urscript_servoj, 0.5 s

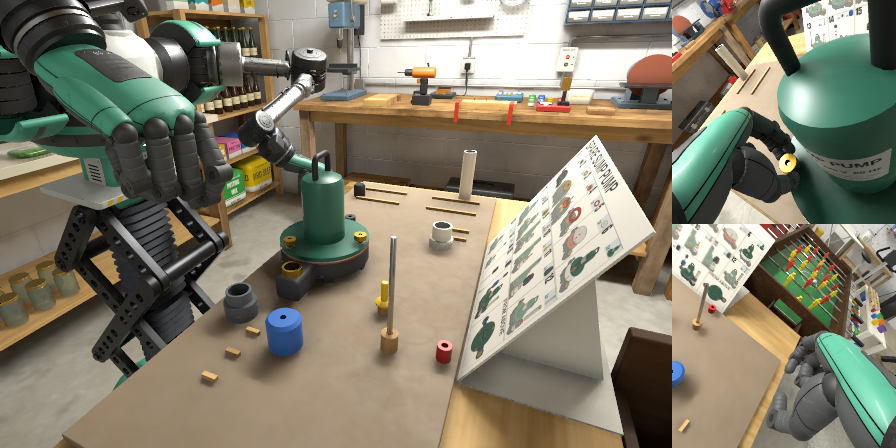R joints 86 73 -63 100 78 -75 22, 535 -360 1123, 0 1 -100, 100 7 0, 14, tips 18 26 107, 17 68 108, 7 43 74, -10 41 66, -22 39 60. L joints 91 38 -107 124 40 -99 137, 436 114 914, 17 -6 -98, -72 -69 -8, 20, tips 14 -27 125, 24 -62 126, 6 -61 126, -9 -40 66, -21 -39 60. Torso joints 289. Base. Camera 793 -582 1254, -38 82 -43, 91 41 -3
servoj([1.5059, 1.2793, -1.0910, 1.7445, 1.3576, -1.3130, 0.3793]) # right
rq_move(218) # right
set_thumb([0.018, 0.026, 0.107]) # right
set_index([0.017, 0.068, 0.108]) # right
set_middle([0.007, 0.043, 0.074]) # right
set_ring([-0.010, 0.041, 0.066]) # right
set_little([-0.022, 0.039, 0.060]) # right
servoj([1.5796, 0.6643, -1.8738, 2.1634, 0.6996, -1.7272, 2.3850]) # left
rq_move(202) # left
set_thumb([0.014, -0.027, 0.125]) # left
set_index([0.024, -0.062, 0.126]) # left
set_middle([0.006, -0.061, 0.126]) # left
set_ring([-0.009, -0.040, 0.066]) # left
set_little([-0.021, -0.039, 0.060]) # left
set_torso([0.289])
set_base([0.000, 0.000, 0.0000])

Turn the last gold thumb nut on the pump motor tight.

servoj([1.5068, 1.2782, -1.0905, 1.7452, 1.3572, -1.3138, 0.3805]) # right
rq_move(217) # right
set_index([0.018, 0.067, 0.108]) # right
set_ring([-0.010, 0.040, 0.066]) # right
servoj([1.6031, 0.6972, -1.9047, 2.1931, 0.6605, -1.6587, 2.3088]) # left
rq_move(254) # left
set_thumb([0.017, -0.051, 0.118]) # left
set_index([0.022, -0.050, 0.122]) # left
set_middle([0.005, -0.050, 0.121]) # left
set_ring([-0.009, -0.040, 0.063]) # left
set_little([-0.020, -0.039, 0.057]) # left
